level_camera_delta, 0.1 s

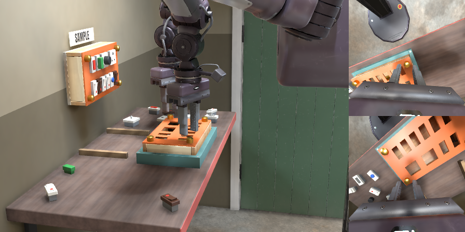R -20 336 1263, 0 100 0, -71 0 -71, 30. L 28 337 1048, 0 100 0, -67 0 -74, 30. Base. Camera 432, -1 28 96, 100 3 0

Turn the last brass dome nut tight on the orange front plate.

R499505500500492500500 L501505500500492499500 B500500500
